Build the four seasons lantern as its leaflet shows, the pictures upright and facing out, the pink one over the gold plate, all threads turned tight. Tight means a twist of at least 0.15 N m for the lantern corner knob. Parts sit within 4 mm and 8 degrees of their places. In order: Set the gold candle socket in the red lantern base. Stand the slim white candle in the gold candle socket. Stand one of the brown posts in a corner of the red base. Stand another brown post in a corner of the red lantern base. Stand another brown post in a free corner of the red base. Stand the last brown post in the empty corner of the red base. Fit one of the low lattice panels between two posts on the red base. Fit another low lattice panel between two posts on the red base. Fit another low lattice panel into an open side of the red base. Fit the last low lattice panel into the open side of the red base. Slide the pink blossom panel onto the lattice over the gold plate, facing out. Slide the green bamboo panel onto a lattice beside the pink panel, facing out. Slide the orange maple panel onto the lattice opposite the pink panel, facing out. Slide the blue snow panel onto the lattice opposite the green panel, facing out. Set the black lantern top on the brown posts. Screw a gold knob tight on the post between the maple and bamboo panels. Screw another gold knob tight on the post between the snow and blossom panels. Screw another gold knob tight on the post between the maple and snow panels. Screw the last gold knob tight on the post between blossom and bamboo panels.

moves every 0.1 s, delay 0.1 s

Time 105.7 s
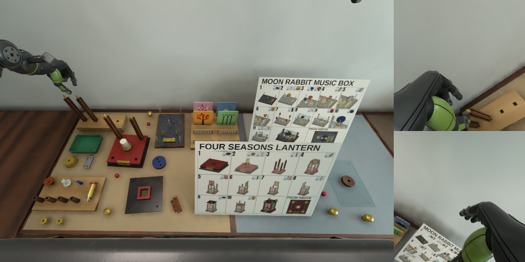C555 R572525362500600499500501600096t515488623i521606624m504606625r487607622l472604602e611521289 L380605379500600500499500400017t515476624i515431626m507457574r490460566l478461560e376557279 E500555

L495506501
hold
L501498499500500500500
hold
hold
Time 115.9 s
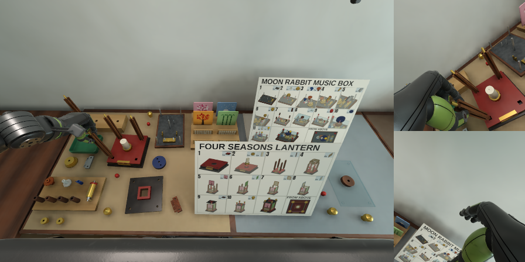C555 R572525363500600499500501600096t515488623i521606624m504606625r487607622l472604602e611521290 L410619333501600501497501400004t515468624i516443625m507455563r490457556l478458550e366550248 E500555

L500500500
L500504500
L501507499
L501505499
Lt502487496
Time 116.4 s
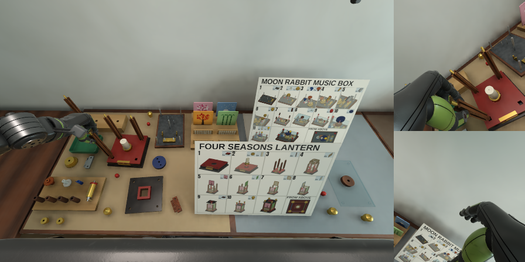C555 R572525363500600499500501600096t515488623i521606624m504606625r487607622l472604602e611521290 L410621333501600502497502400004t515468624i516443625m507455563r490457556l478458550e366551248 E500555

hold
hold
L499497498
L499492498
L500492499
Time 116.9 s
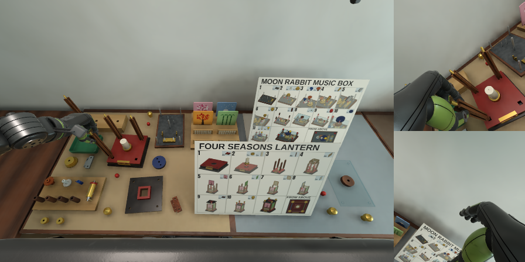C555 R572525363500600499500501600096t515488623i521606624m504606625r487607622l472604602e611521290 L410620333501600501497501400004t516468624i516443625m507455563r490457556l478458550e366550248 E500555

hold
hold
hold
L501499498501501501500
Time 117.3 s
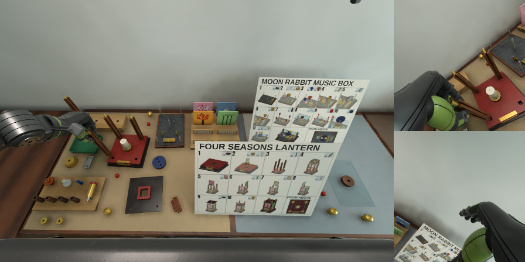C555 R572525363500600499500501600096t515488623i521606624m504606625r487607622l472604602e611521290 L410619333501600501497501400004t516468624i516443625m507455563r490457556l478458550e366550248 E500555

L502499498
L502500498501501501500
L502500498502501501500
hold
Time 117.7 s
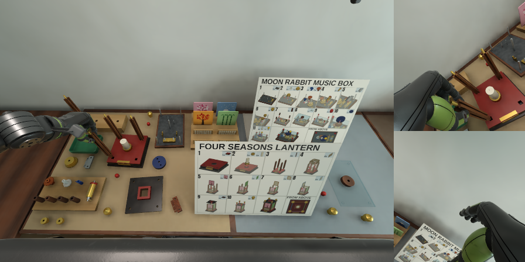C555 R572525363500600499500501600096t515488623i521606624m504606625r487607622l472604602e611521290 L410619333500600503496503400004t516468624i516443625m507455563r490457556l478458550e366550247 E500555

L501499498
hold
hold
L500500499
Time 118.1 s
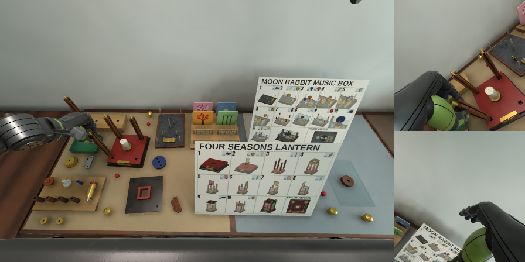C555 R572525363500600499500501600096t515488623i521606624m504606625r487607622l472604602e611521290 L410619332499600504495504400004t516468624i516443625m507455563r490457556l478458550e366550247 E500555

L500501500
L501505500
L501508499
hold
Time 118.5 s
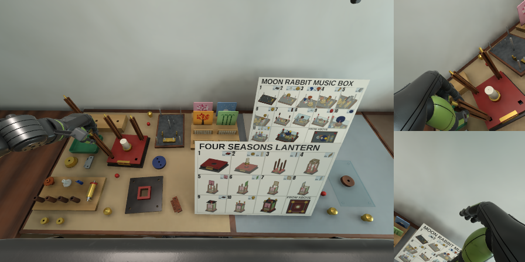C555 R572525363500600499500501600096t515488623i521606624m504606625r487607622l472604602e611521290 L411621333499600504495504400004t516468624i516443625m507455563r490457556l478458550e366551248 E500555

L500504497
hold
hold
L499497499
L499492499
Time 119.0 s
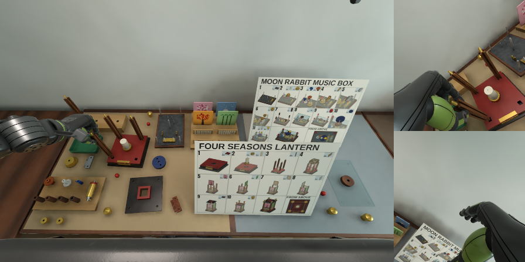C555 R572525363500600499500501600096t515488623i521606624m504606625r487607622l472604602e611521290 L410621333499600504495504400004t516468624i516443625m507455563r490457556l478458550e366551248 E500555

L499492499
hold
hold
hold
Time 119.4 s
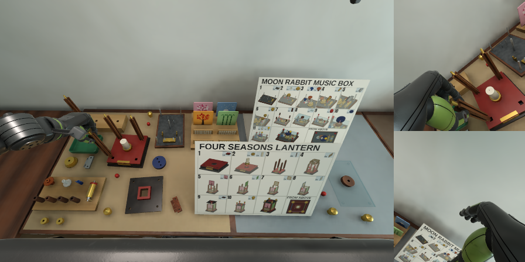C555 R572525363500600499500501600096t515488623i521606624m504606625r487607622l472604602e611521290 L410619332499600504495504400004t516468624i516443625m507455563r490457556l478458550e366550247 E500555

L502499499
L502500499
L503500498
L503500498
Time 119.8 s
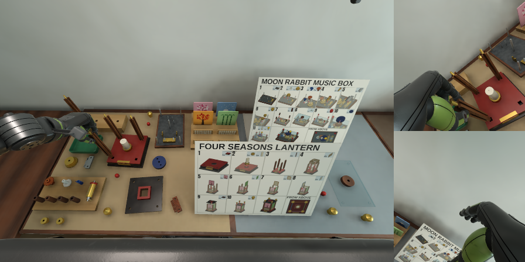C555 R572525363500600499500501600096t515488623i521606624m504606625r487607622l472604602e611521290 L411619332499600504495504400004t516468624i516443625m507455563r490457556l478458550e366550247 E500555

hold
hold
hold
L500500499
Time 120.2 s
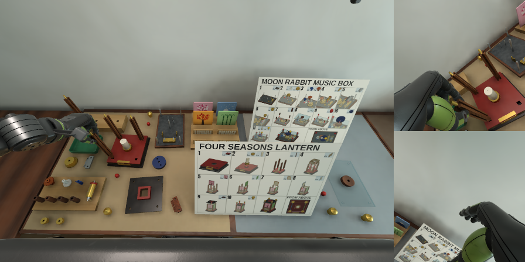C555 R572525363500600499500501600096t515488623i521606624m504606625r487607622l472604602e611521290 L411619332499600504495504400004t516468624i516443625m507455563r490457556l478458550e366550248 E500555

L500502498
L500505498
L501507499
L501505499t502486496i502512496
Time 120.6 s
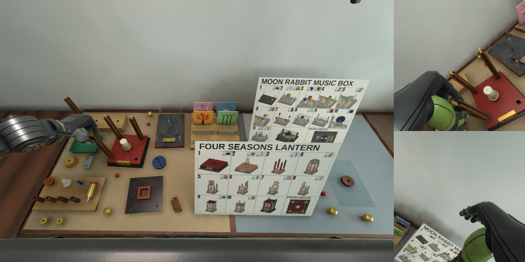C555 R572525363500600499500501600096t515488623i521606624m504606625r487607622l472604602e611521290 L411621332499600504496504400004t516468624i516443625m507455563r490457556l478458550e366551248 E500555

hold
hold
L500499499
L500500499
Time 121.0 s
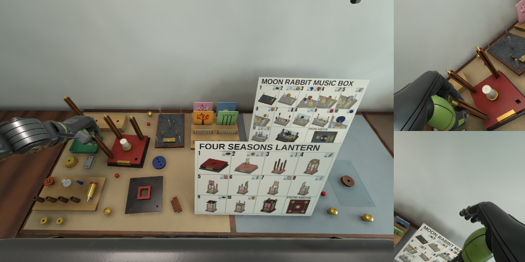C555 R572525363500600499500501600096t515488623i521606624m504606625r487607622l472604602e611521290 L411622332499600504495504400004t516467624i516442626m507455563r490457556l478458550e366551248 E500555

L500503499
L499507500
L499509500
L499508500
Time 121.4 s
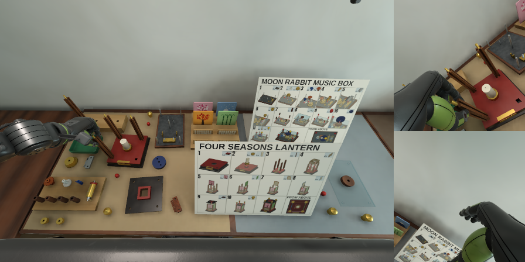C555 R572525363500600499500501600096t515488623i521606624m504606625r487607622l472604602e611521290 L411625332499600504496504400004t516467624i516442626m507455563r490457556l478458550e366552249 E500555

L500504500
L500501499
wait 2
Lt501490497i502510497
Lt500497499i500503499
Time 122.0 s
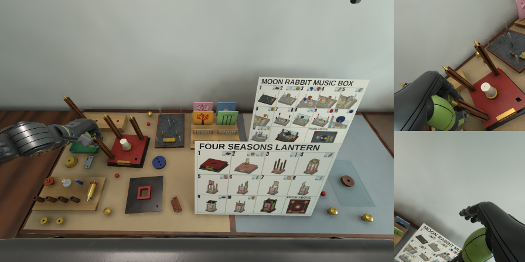C555 R572525363500600499500501600096t515488623i521606624m504606625r487607622l472604602e611521290 L410626332499600504495504400004t516467624i516442626m507455563r490457556l478458550e366552249 E500555

Lt500501500i500499500
Lt500503500i499497500
Lt500505500i499495500
Lt500507500i499491499m500501505r500502504l501502504
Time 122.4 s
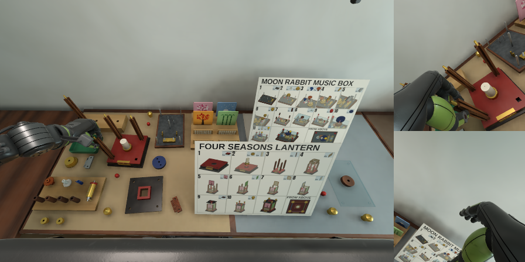C555 R572525363500600499500501600096t515488623i521606624m504606625r487607622l472604602e611521290 L410627332499600504495504400007t516470624i515439626m507455563r490457556l478458550e366552249 E500555

Lt500503500i500493499m500501504l500501503
Li500497500m499501507r500502507l501502505
Lm499500504r500500504
Lm500499504r500500504l500500502
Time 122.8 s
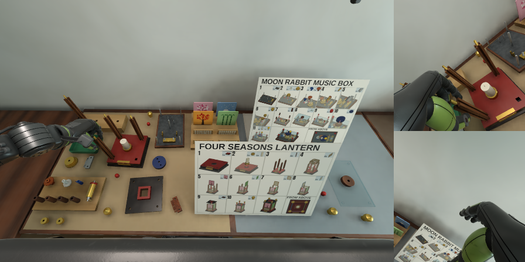C555 R572525363500600499500501600096t515488623i521606624m504606625r487607622l472604602e611521290 L410627332499600504495504400014t516474624i515432625m506457569r490459562l478460555e366552249 E500555

Lt499500500m500499503l500500502
Lm500500502r500500502
Lm500500502r500500502
L500496499m500500502l500500502
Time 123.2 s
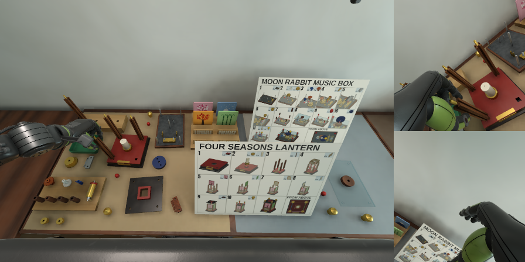C555 R572525363500600499500501600096t515488623i521606624m504606625r487607622l472604602e611521290 L410627332499600504495504400014t515474624i515432626m506456572r490459565l478461558e366552249 E500555

L500487499r500501501
L501476499
L501471499l501500501
L500471500t500502500i500498500
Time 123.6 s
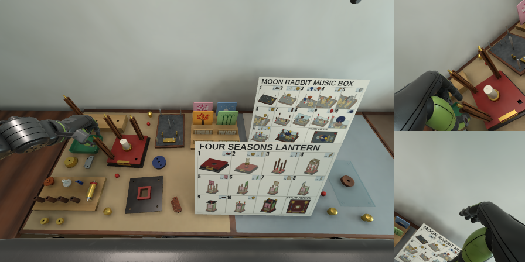C555 R572525363500600499500501600096t515488623i521606624m504606625r487607622l472604602e611521290 L411619332499600504496504400014t515474624i515432625m506456574r490460566l478461560e366550247 E500555

L495472505
L488474512499499500500
L479477521
L472481529
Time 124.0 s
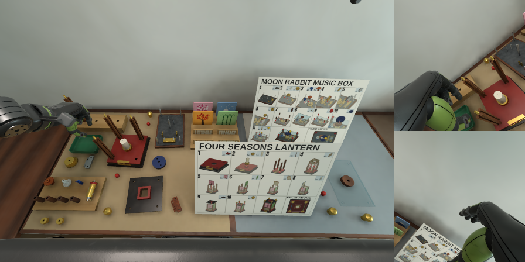C555 R572525363500600499500501600096t515488623i521606624m504606625r487607622l472604602e611521290 L405608338499600503496503400017t515476624i515431626m506456574r490460566l479461560e366549247 E500555

L468486533499499500500
L467489535
L466491535
L466492535500499500500
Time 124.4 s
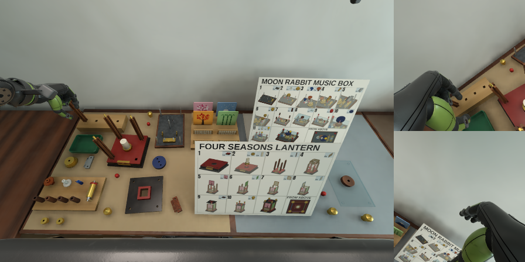C555 R572525363500600499500501600096t515488623i521606624m504606625r487607622l472604602e611521290 L391603352500600501497501400017t515476624i515431626m506456574r490460566l479461560e367552255 E500555

L466494535
L466496535
L466498534499499501500
L467500533
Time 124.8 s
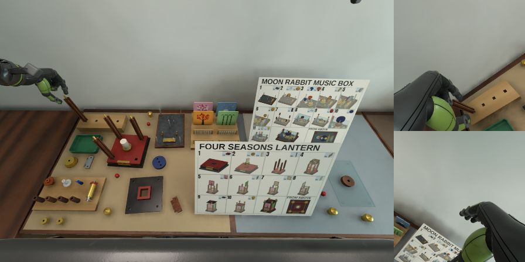C555 R572525363500600499500501600096t515488623i521606624m504606625r487607622l472604602e611521290 L376602368500600500498500400017t515476624i515431626m506456574r490460566l479461560e371557268 E500555

L471503530e516503535
L476507524500499501500e516501531
L482511517e515505525
L489514510
